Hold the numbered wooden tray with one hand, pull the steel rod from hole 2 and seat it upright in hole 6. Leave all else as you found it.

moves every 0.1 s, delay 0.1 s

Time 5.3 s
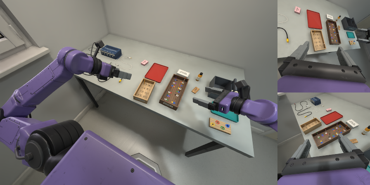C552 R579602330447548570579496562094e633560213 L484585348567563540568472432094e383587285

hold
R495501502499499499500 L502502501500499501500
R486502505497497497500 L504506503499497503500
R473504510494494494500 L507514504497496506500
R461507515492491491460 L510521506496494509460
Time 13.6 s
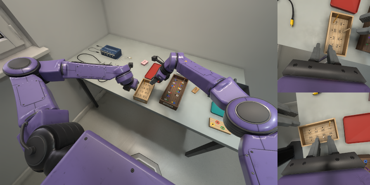C552 R524620369457588520541499591026e575559279 L491624359516591539593500462027e402560318

R533484483 L460484507
R521492489 L475492505
hold
hold
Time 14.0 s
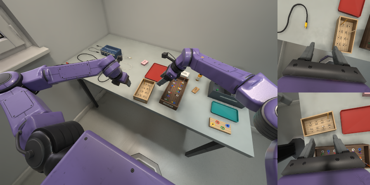C552 R536613363457588520542500591060e587551274 L479616361516591539592500462061e392567307

hold
L499500500
hold
hold
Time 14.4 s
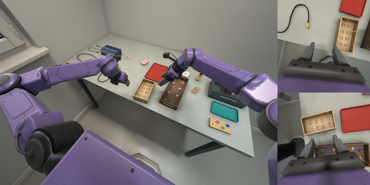C552 R536613363457588519541500591060e587551274 L478616361516591539593500462061e392568307

hold
hold
hold
hold
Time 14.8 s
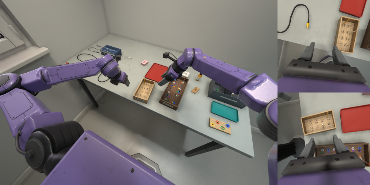C552 R536613363457588519541500591060e587551274 L478616361516591539593500462061e392568307

hold
hold
hold
hold
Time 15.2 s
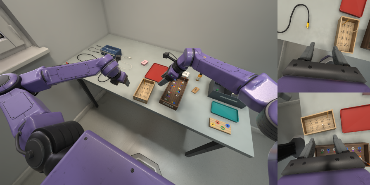C552 R536613363457588519541500591060e587551274 L478616361516591539593500462061e392568307

done
